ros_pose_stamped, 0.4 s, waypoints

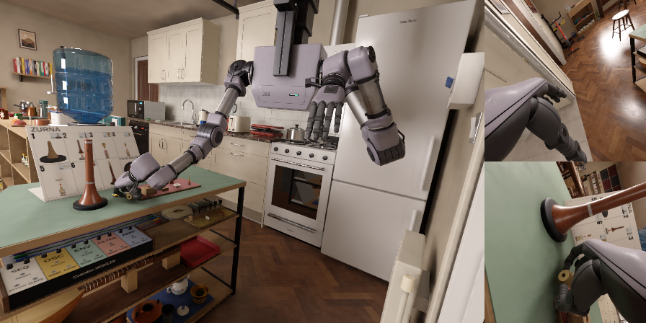R 471 -444 16, -50 -23 -84, 30 -95 9, 11, tips 15 27 108, 22 62 109, 5 43 69, -11 40 61, -27 37 55. L 403 224 341, 0 0 -100, -100 0 0, 96, tips 15 12 123, 26 -105 124, 5 -106 125, -16 -106 122, -40 -102 103. Base. Camera 1084 338 377, -88 -43 -20, -46 89 8
right_pose: {position: {x: 0.4713, y: -0.4435, z: 0.0158}, orientation: {x: 0.949, y: 0.132, z: -0.273, w: 0.084}}
right_gripper: {position: 0.0109}
right_thumb: {thumb_x: 0.0153, thumb_y: 0.0268, thumb_z: 0.1081}
right_index: {index_x: 0.0223, index_y: 0.0620, index_z: 0.1085}
right_middle: {middle_x: 0.0050, middle_y: 0.0433, middle_z: 0.0690}
right_ring: {ring_x: -0.0114, ring_y: 0.0401, ring_z: 0.0606}
right_little: {little_x: -0.0271, little_y: 0.0375, little_z: 0.0554}
left_pose: {position: {x: 0.4034, y: 0.2240, z: 0.3412}, orientation: {x: 0.706, y: -0.708, z: 0.002, w: 0.000}}
left_gripper: {position: 0.0960}
left_thumb: {thumb_x: 0.0150, thumb_y: 0.0120, thumb_z: 0.1231}
left_index: {index_x: 0.0259, index_y: -0.1054, index_z: 0.1244}
left_middle: {middle_x: 0.0050, middle_y: -0.1062, middle_z: 0.1253}
left_ring: {ring_x: -0.0161, ring_y: -0.1063, ring_z: 0.1217}
left_little: {little_x: -0.0397, little_y: -0.1020, little_z: 0.1032}
base: {forward: 0.0000, left: 0.0000, turn_left: 0.000}

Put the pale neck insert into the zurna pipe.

right_pose: {position: {x: 0.4708, y: -0.4435, z: 0.0422}, orientation: {x: 0.949, y: 0.132, z: -0.273, w: 0.084}}
right_gripper: {position: 0.0000}
right_thumb: {thumb_x: 0.0163, thumb_y: 0.0353, thumb_z: 0.1056}
right_index: {index_x: 0.0224, index_y: 0.0549, index_z: 0.1056}
right_middle: {middle_x: 0.0050, middle_y: 0.0434, middle_z: 0.0645}
right_ring: {ring_x: -0.0115, ring_y: 0.0415, ring_z: 0.0566}
right_little: {little_x: -0.0271, little_y: 0.0386, little_z: 0.0524}
base: {forward: 0.0002, left: -0.0002, turn_left: 0.000}
